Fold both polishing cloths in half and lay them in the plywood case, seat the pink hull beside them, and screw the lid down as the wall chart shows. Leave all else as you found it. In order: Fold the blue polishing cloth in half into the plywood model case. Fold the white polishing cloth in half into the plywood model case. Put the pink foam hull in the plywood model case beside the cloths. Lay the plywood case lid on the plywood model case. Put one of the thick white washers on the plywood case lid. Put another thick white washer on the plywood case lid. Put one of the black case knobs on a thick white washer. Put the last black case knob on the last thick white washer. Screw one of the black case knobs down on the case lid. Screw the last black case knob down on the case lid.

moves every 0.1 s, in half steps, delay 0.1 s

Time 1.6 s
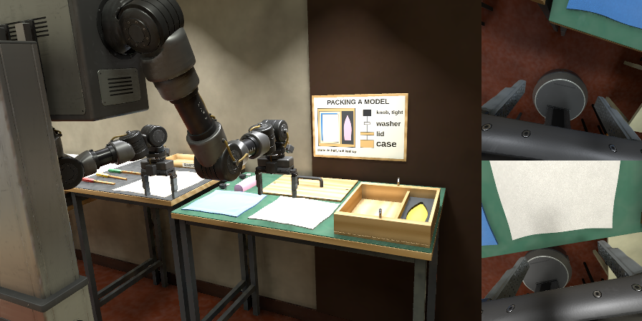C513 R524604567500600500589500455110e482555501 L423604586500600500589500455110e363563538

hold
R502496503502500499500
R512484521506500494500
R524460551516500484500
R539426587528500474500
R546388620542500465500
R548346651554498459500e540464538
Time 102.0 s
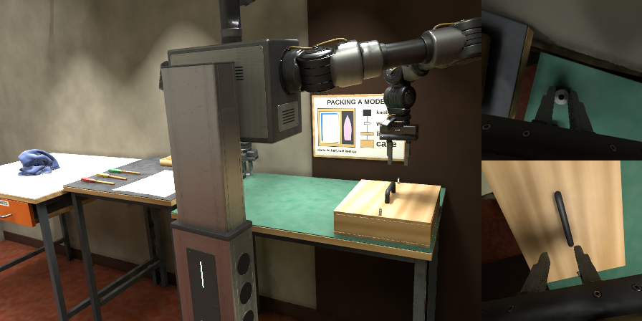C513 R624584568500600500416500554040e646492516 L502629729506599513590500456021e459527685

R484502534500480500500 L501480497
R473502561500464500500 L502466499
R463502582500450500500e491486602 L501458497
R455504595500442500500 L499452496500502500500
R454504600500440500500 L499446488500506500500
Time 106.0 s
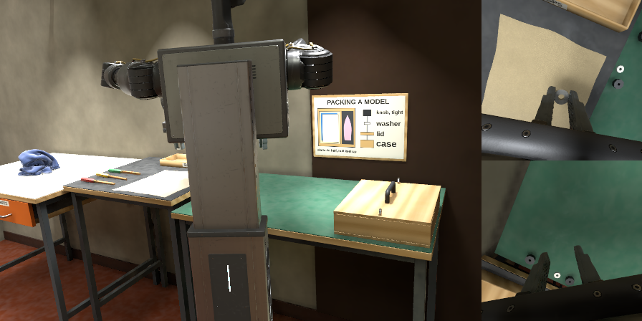C513 R516588689500600500527500404040e557491646 L421584695505599513593500464021e377498650

B500500569
B500500564
B500500556
B500500546
R503500501 B500500537
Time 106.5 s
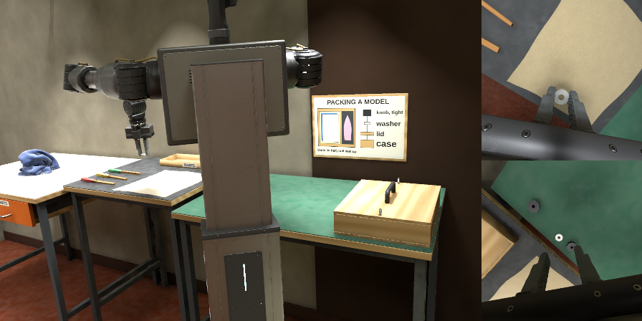C513 R480588691501600500549500413040e529491660 L387584674502599514599500487021e354498619

L504498502 B500500526
R506500501 B500500514
L507500503
hold
hold
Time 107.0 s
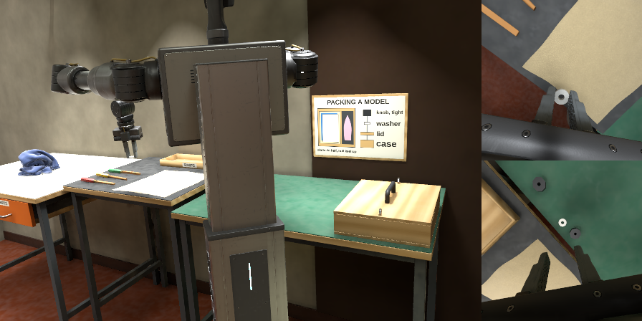C513 R471588691500600500555500416040e520491663 L379584667501599514600500493021e348498608

hold
hold
R483488485
R468476473
R459468467
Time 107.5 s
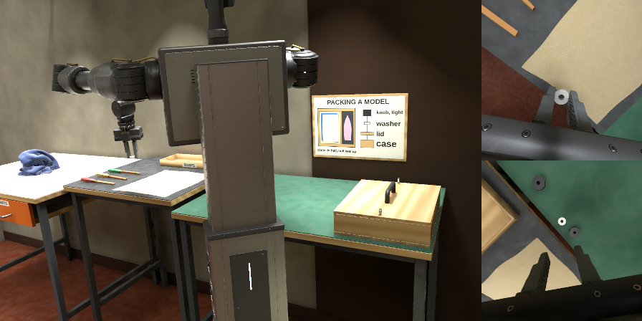C513 R469587689500600500555500416040e519491663 L379584667501599514600500493021e348498608

R464472471
R475482481
hold
hold
hold
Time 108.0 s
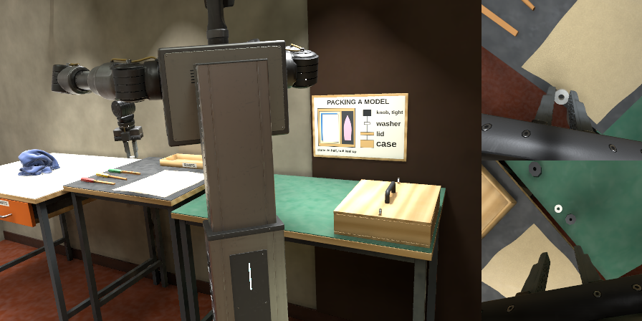C513 R463582684500600500555500416040e515487661 L379584667501599514600500493021e348498608

hold
R511526505
R523556513
R535584520
R543596524
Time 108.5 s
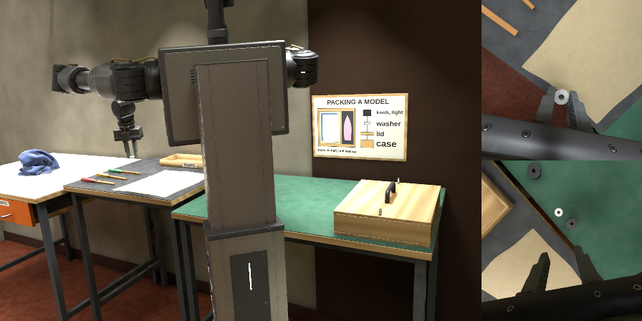C513 R466589686501600500555500416040e516491662 L379584667501599514600500493021e348498608

R543600524498502501500
R538596521
R527580516
R518566509
R511554505e502552496
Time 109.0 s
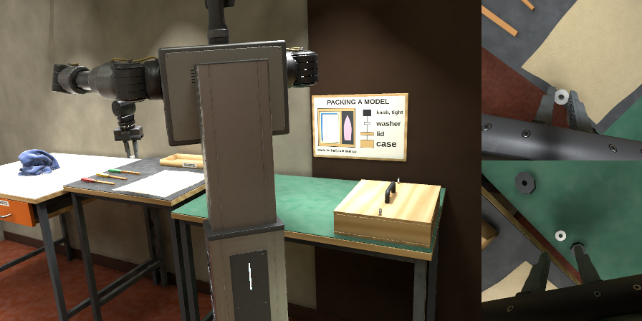C513 R475612691500600499554499416040e519507663 L379584667501599514600500493021e348498608

R507550503e498550494
R504548502e496544491
R501548502
R500548500
R500542500
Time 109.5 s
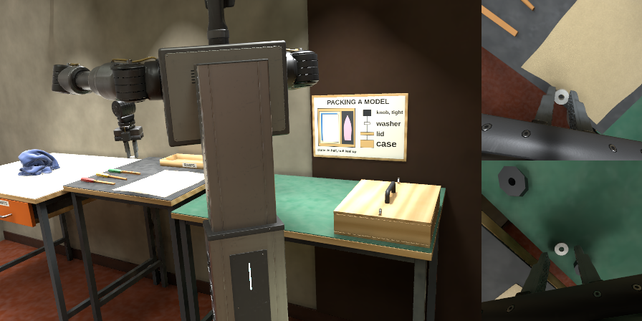C513 R476625692500600499554499416040e517519662 L379584667501599514600500493021e348498608

R500526500
hold
hold
R502500499
hold
R500500500500500500460
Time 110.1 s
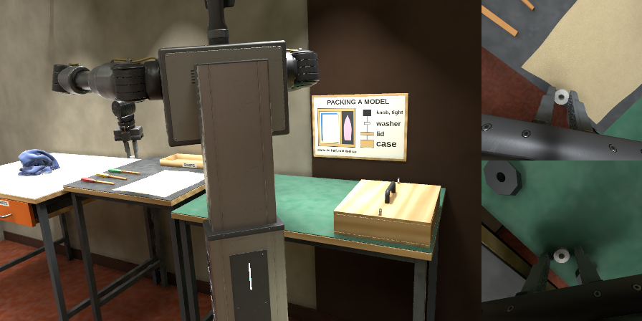C513 R476630692500600499554500416040e515524660 L379584667501599514600500493021e348498608

hold
hold
hold
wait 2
R500484500 L512500504
R500458500 L532502512500502500500
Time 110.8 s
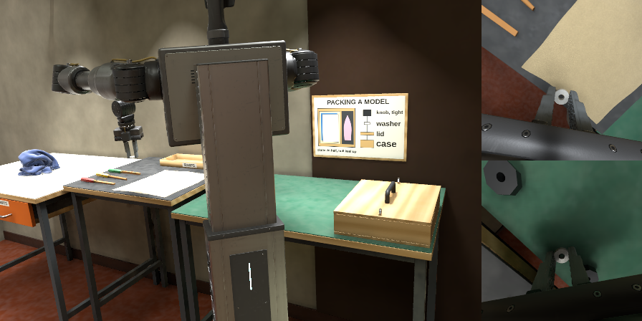C513 R476630692500600499554500416021e515524660 L379584667501599514600500493021e348498608

R505430497500498500500 L556504523
R514414486500494500500 L576504531500504500500
R527412468500484500500 L588504535500504500500
R539422447500470500500 L591504536500504500500
R549434434500458500500 L591504536500504500500e564500553
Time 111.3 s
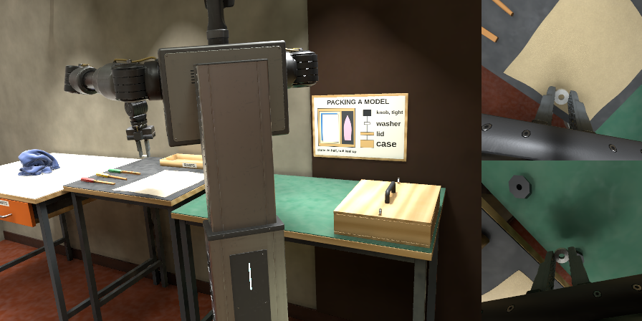C513 R478614689500600500558500419021e524509665 L393585673501599514600500491021e357499618

R556442425499454498500 L591504536502504499500e572500551
R557446424497454499500 L592504537502506499500e573502548
R559448422497454499500 L591506536500506500500e574508547
R557448426497456499500 L588504535
R557452426499456498500 L585506535500504500500
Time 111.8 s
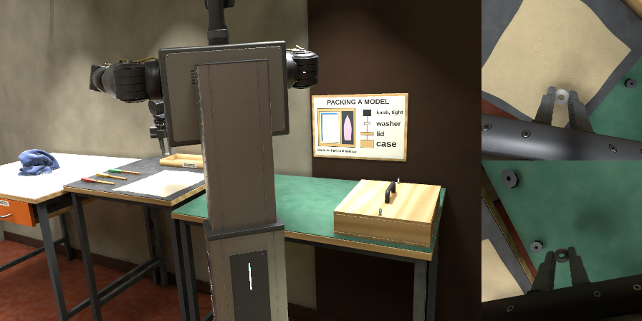C513 R491598672499600501584501446021e541493668 L416586682502599514599500487021e375500631

R551456432499460498500 L576506531502504499500
R542462443499466498500 L563502526
R527476461499478498500 L542502516502502499500
R512488482
hold
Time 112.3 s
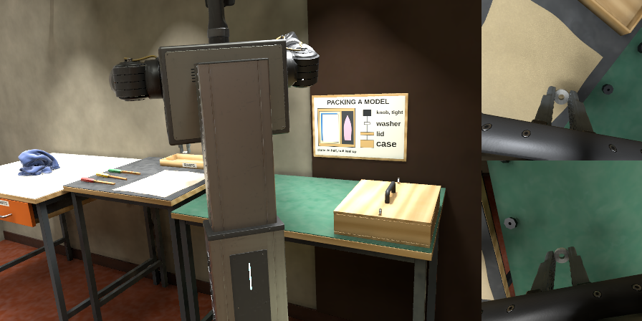C513 R503588657500600501596501473021e551483666 L433587689502599514599500484021e392502638

L498500501
hold
hold
B500500497
B500500491
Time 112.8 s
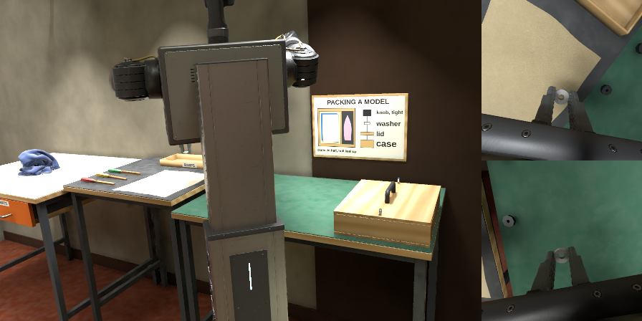C513 R503588656500600500597500474021e551482666 L433588690503599514599499484021e392502638

B500500483
B500500476
B500500469
R503500498 L504500499 B500500463
B500500457
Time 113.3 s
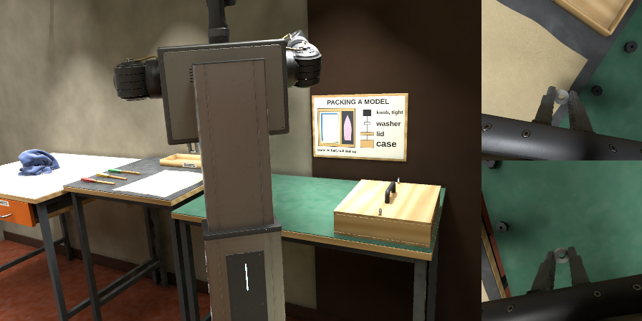C513 R510588655500600500595500468021e559482662 L444588693504599514597499477021e399502644

R502500499 B500500451
B500500445
B500500440
L503498501 B500500436
R502500499 B500500431
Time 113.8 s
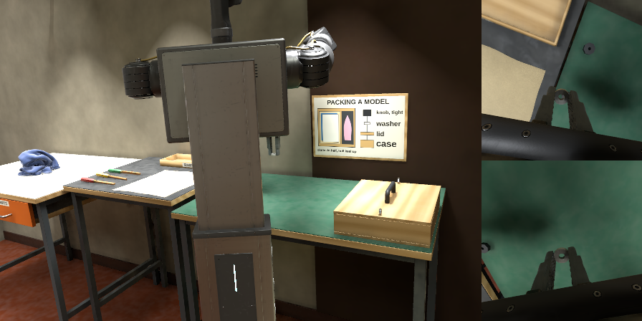C513 R531588649500600500587500450021e581482646 L473588699506599513591499459021e420502659

L502498499 B500500428
B500500425
B500500420
B500500418
B500500417
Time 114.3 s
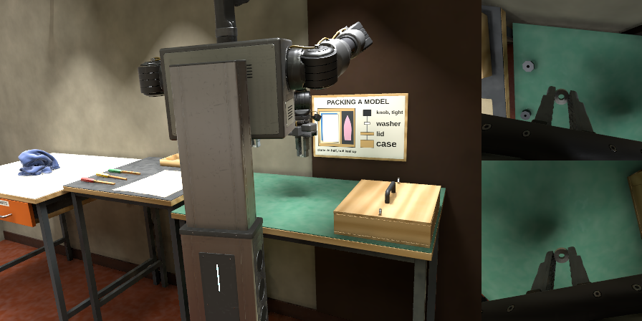C513 R559588633500600500570500428021e605482617 L517588697510599510577499436021e454502674

R501500497 L502500499 B500500416
B500500415
B500500416
L499498498 B500500416
B500500417
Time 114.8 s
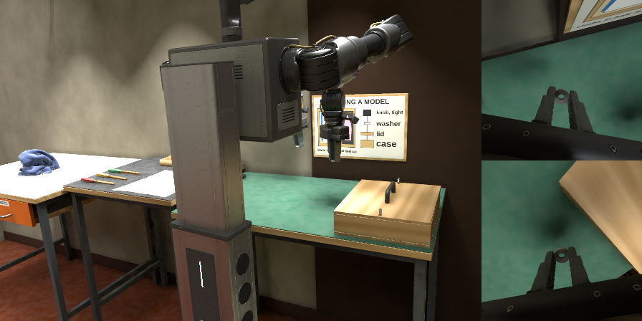C513 R583588606500600500544500410021e623482576 L564588680512599507553499415021e497502678

B500500417
B500500421
B500500423
B500500427
B500500431
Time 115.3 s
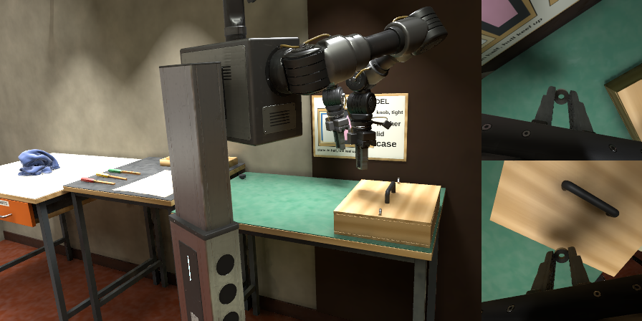C513 R598588574500600500515500401021e626482534 L602588651514599503524500403021e537502669

R498498501 B500500434
L498500501 B500500440
B500500445
B500500450
B500500456
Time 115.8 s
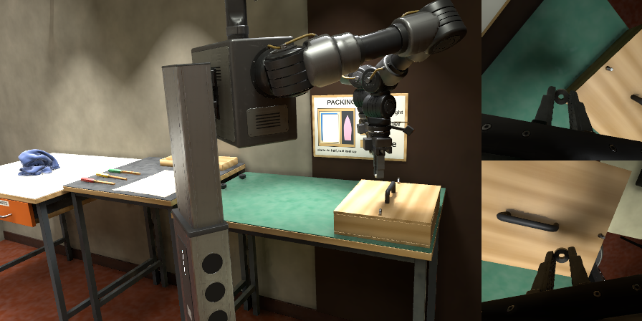C513 R602588547500600500491500400021e620482502 L624588621514599500501500400021e566502654

R499500503 B500500462
L498500501 B500500468
B500500475
L498500504 B500500482
R499500503 B500500489
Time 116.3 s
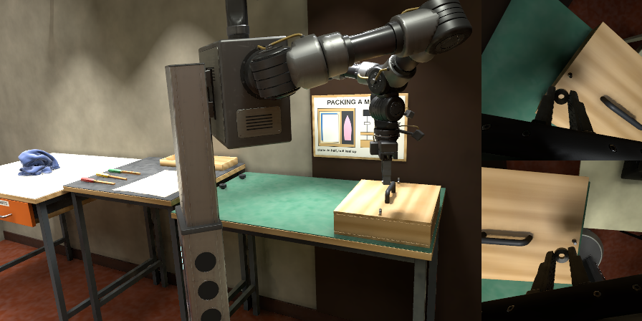C513 R602588532500600500477500403021e613482484 L633588602514599498487500401021e580502642

B500500495
hold
hold
hold
L500498500
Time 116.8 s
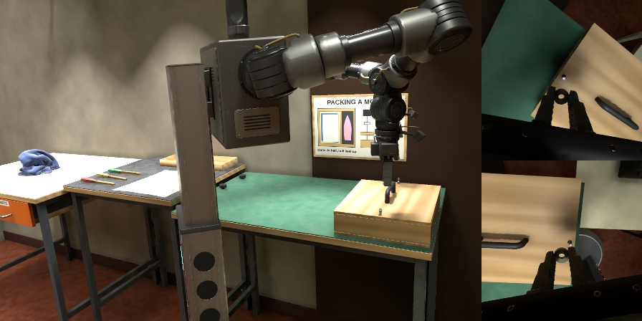C513 R601588530500600500475500403021e612482482 L634588600514599497485499401021e582502641

hold
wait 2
L512524504
L524546508
L528560510
L527552508502500499500
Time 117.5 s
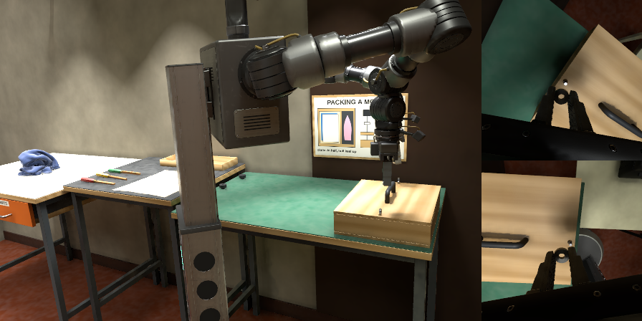C513 R601588530501600500475500403021e612482482 L637593601514599497485499401021e582505639

L515532504
hold
L498500501
hold
hold
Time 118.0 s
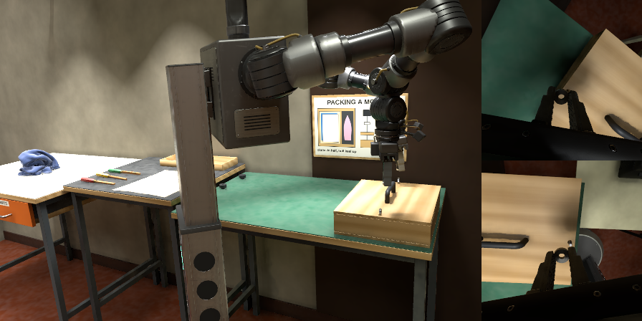C513 R601588530501600500475500403021e612482482 L640599602514599498485500401021e583510635

R492524496 L493510490
R482546491 L487518480
R475562488 L486522478
R477560487 L489518483
R481552489 L493518490
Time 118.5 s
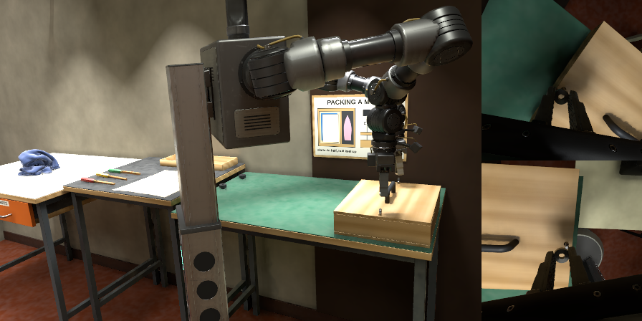C513 R598597528500600500475500403021e613489483 L638602599514599498485500401021e583512635

R487538494 L498516497
R493526497 L500514500
R497520499 L500512500
R500516500 L500510500
R498514501 L498508501
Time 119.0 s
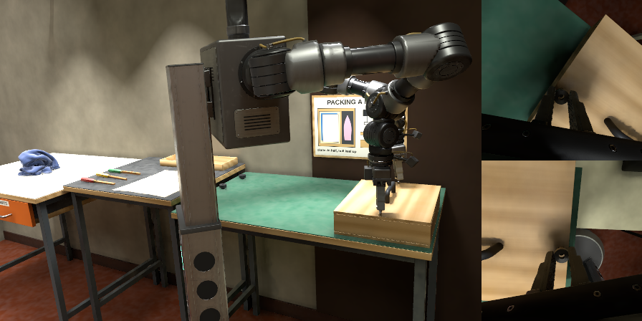C513 R596605527500600500475500403021e614497483 L637606598514599498485500401021e583515634

R500510500 L498506501
hold
R500500500
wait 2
R500506500 L500506500
R500512500 L500512500
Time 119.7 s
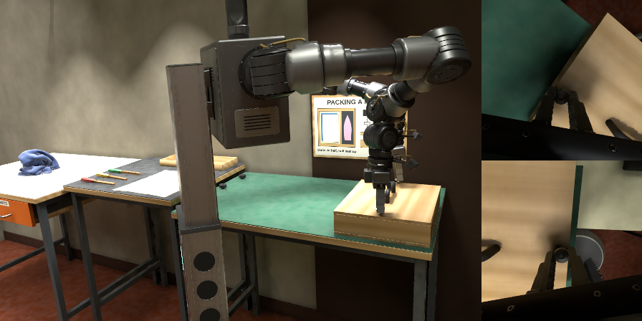C513 R596607527500600500475500403021e614499483 L637607598514599498485500401021e583515634

R500516500 L500518500
R500516500 L500516500
hold
hold
R500500500
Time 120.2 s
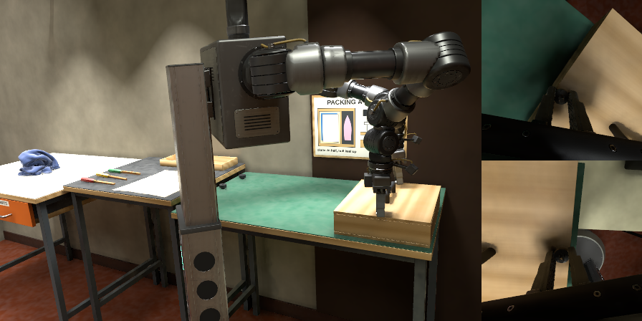C513 R596610527500600500475500403021e614502484 L637610598514599498485500401021e583518633

hold
hold
R500500500500500500519 L500500500500500500519
hold
hold
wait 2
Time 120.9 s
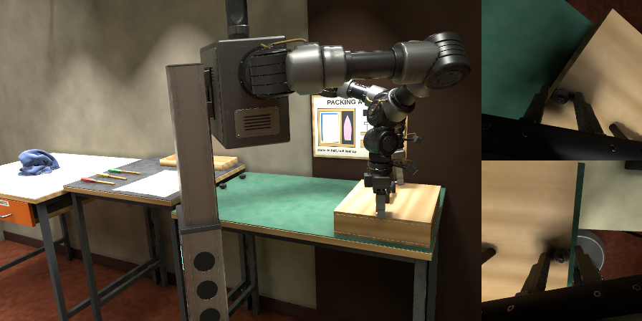C513 R596610527500600500475500403040e614502484 L637610598514599498485500401040e583518633

hold
R500482500 L498486501
R501454502 L498458504
R509432513500506500508e496438505 L489436517501498502500e497452528
R519426533500516500500e495434518 L476426535501498504500e492446549
R537438555500528500500e493448533 L458436557500498507500e481450565
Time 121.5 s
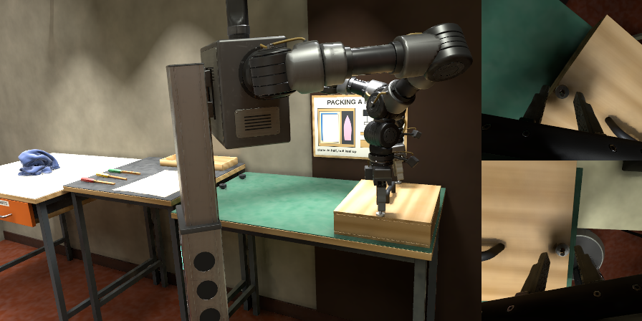C513 R597603528501600500474500403040e614496483 L636603599514599498485500401040e583513636

R553454576500536500500 L449450575501498509500
R564468589498542501500 L441464585502498511500e467460580
R568476594500544500500 L438470587501498512500e464454579
R566482593500544500500 L439468586501498512500e463442570
R565482591502544499500 L438468584501498512500e459450568
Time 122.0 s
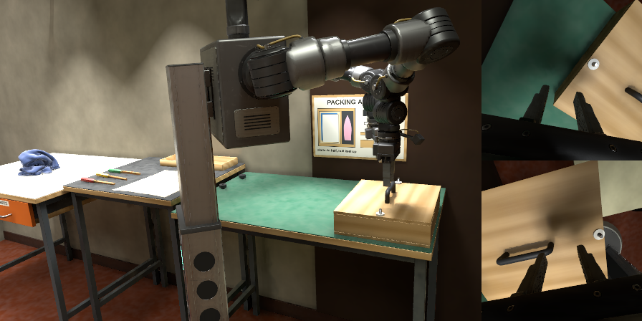C513 R609592546500600499446499416048e612488496 L624591616507600499487500401040e576502654

R560484583502540499500 L444470575501498509500e459462561
R548488569502532499500 L453478563500498507500e464474548
R534492547500522500500 L470484542e477478527
R519496521 L486490519501500504500
hold
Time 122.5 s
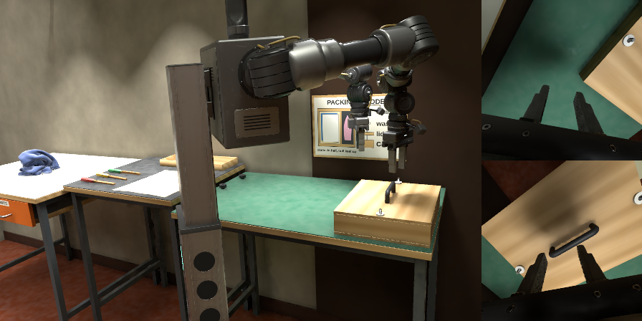C513 R623588565500600500423500436048e609490512 L612585633501600499489500401040e567492668

hold
hold
hold
hold
L498502501
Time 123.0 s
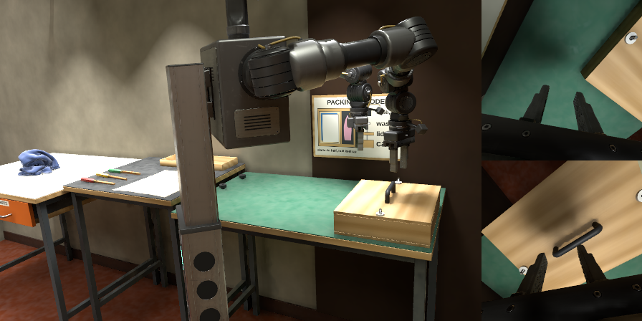C513 R624588565500600500422500437048e609490513 L611584634500600500489500401040e567491668

hold
L500500500
hold
hold
hold
B500500501
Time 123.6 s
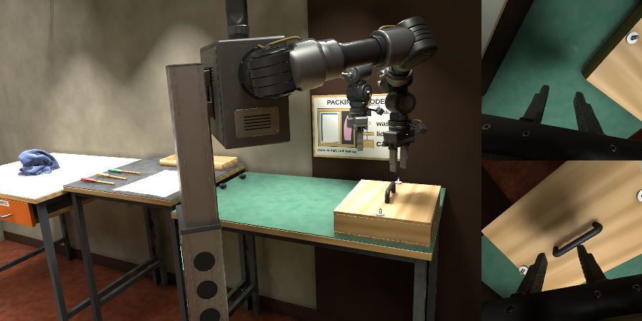C513 R623588566500600500422500437048e609490513 L611585634500600500488500401040e567492668

B500500506
B500500513
B500500521
R498498504 L498500504 B500500529
B500500535
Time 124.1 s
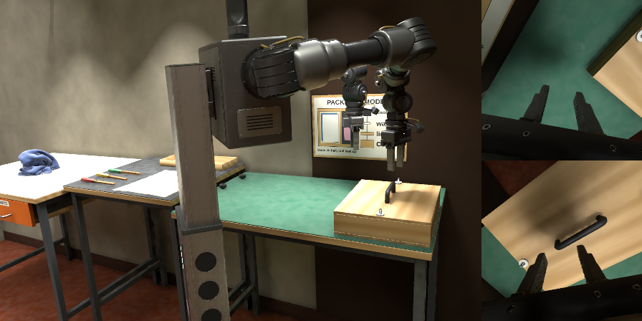C513 R622588571500600500425500434048e610490517 L607585639500600500493500400040e562492671

B500500542
R498500501 B500500547
B500500553
R498500501 L498500501 B500500558
L497500502 B500500563
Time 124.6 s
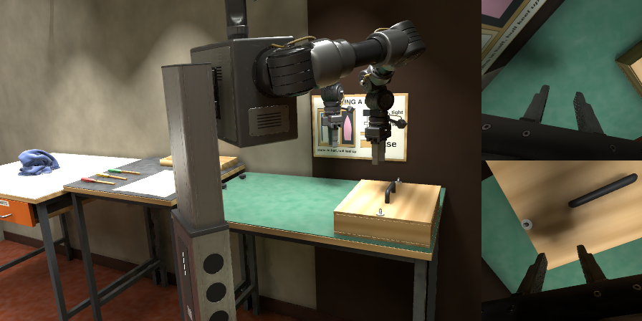C513 R615588595500600500438500422048e612490538 L588585659500600500511500401040e540492681

B500500568
B500500573
B500500576
B500500579
B500500581
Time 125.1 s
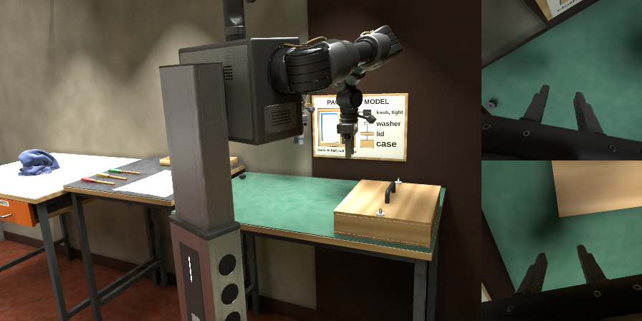C513 R597588627500600500461500408048e609490570 L554585681500600500537500407040e503492690

B500500583
B500500584
B500500584
R497498499 B500500584
L499498498 B500500584
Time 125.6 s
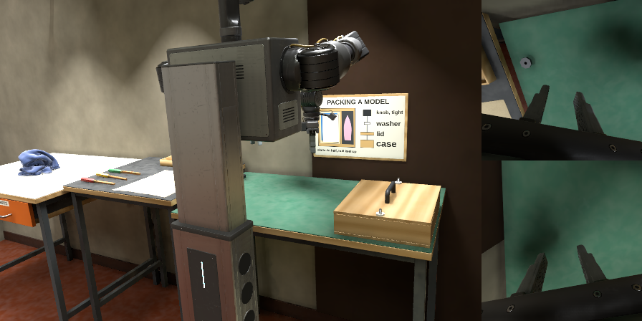C513 R566588656500600500491500400048e595490606 L508585695500600499564500423040e457492687

B500500582
R500500500 B500500580
R502500499 B500500579
B500500576
B500500571
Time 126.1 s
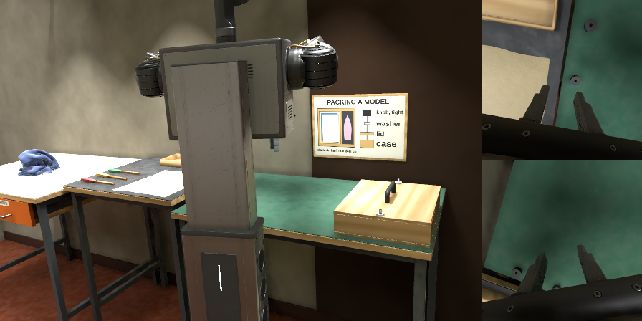C513 R528588674500600500522500402048e571490635 L461585694500600499584500446040e414492671

B500500566
B500500563
B500500557
L503500501 B500500552
B500500546
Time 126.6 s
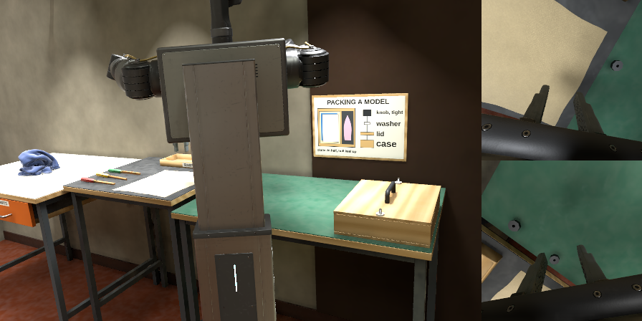C513 R496588680500600500544500410048e546490653 L426585683500600500594500467040e385492649

R503500501 B500500540
B500500533
R504500499 B500500526
L503498501 B500500520
B500500512
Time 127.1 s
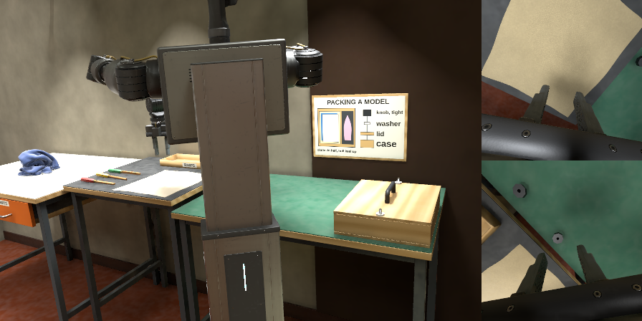C513 R478588680500600500556500417048e530490660 L409585674500600500598500480040e372492633

L506500501 B500500505
R503500501 L503500501
hold
hold
hold
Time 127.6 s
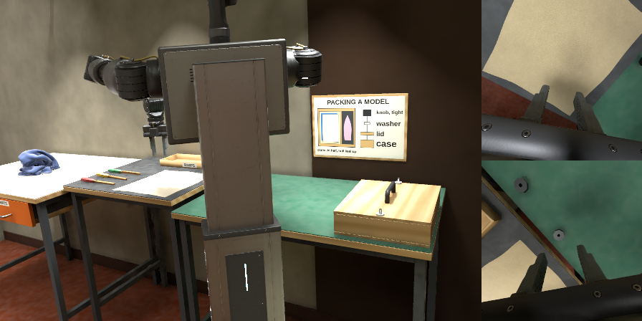C513 R476588680500600500557500418048e528490661 L407585673500600500598500481040e370492631

R494530499500498500500
R488562501500496500500
R484592501500494500500
R482598505
R485594503501496502500
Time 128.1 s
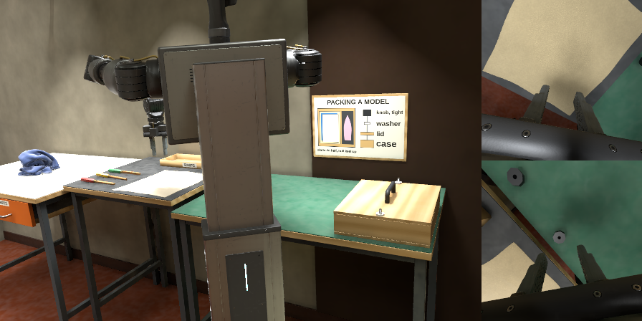C513 R474601680500600499559499419048e524498661 L407584673500600500598500481040e370492631

R488578501501496502500
R494560499
R497552499
R498548501
R498548501
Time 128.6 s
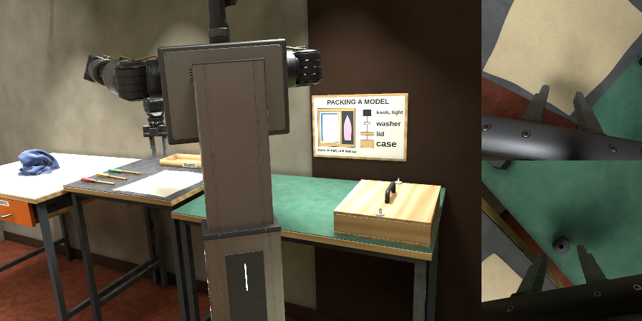C513 R472619680500600500561500421048e518513658 L407584673500600500598500481040e370492631

R497546499e492548488
R499544498e497548488
R502530499
hold
hold
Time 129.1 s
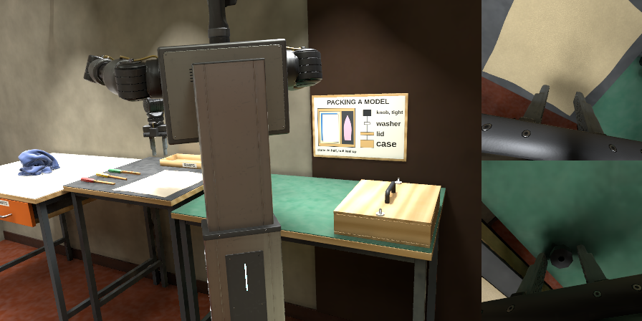C513 R472629680500600500561500421048e516523655 L407585673500600500598500481040e370492631

hold
R500500500502500499460
R500500500502500499460
R500500500500500500460
R502498499500500500461
hold
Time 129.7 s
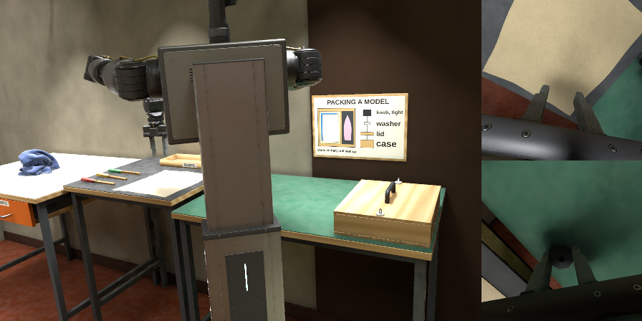C513 R472629680500600500561500421031e516523655 L407585673500600500598500481040e370492631

hold
R500486500 L488500496500496500508
R500458500 L465502490500486500500
R500428500 L438506483500476500500
R499406498498498501500 L420508477500468500500
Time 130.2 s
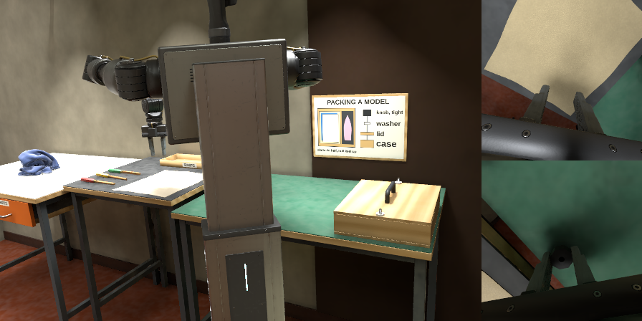C513 R472625680500600501561500421031e517520656 L404585672500600500599500485041e368492629

R499396498497494499500 L407508473500464500500
R500390500499488498500 L400508473500462500500
R500392500499484498500 L403508473500464500500e447504449
R500392500500482500500 L406508474501464502500e452500450
R499404498500484500500 L417506476501468502500
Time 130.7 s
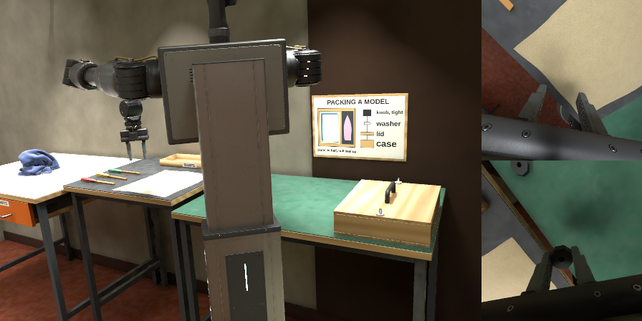C513 R472600680500600501566500425031e522501660 L382587666501600499599500515048e353494618

R502422499500486500500 L432506480501474502500
R502446499499490498500 L455504487500482500500
L479502494
R500494500
L501500502
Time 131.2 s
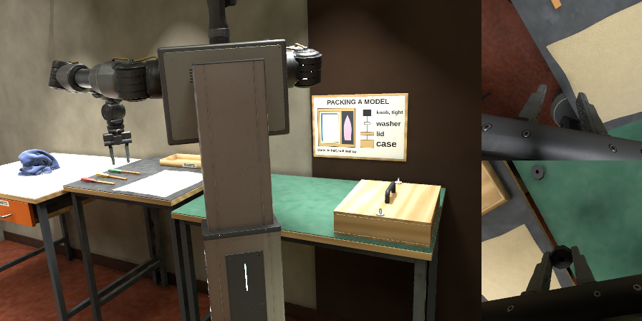C513 R472583680500600501574500432031e524488660 L367588661500600500594500534048e346495610

R501500502
hold
hold
hold
L502498499
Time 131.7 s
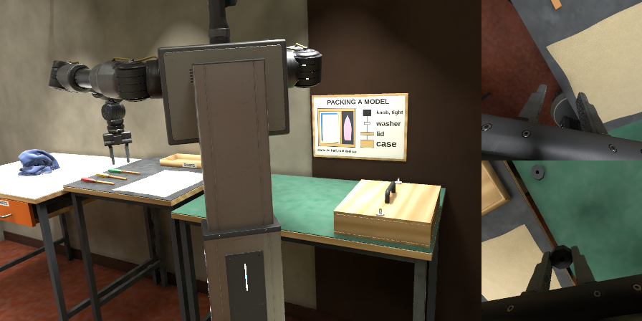C513 R472583680501600500574500432031e524488660 L367588662500600500594500534048e347495610

hold
hold
hold
hold
B500500495
B500500485
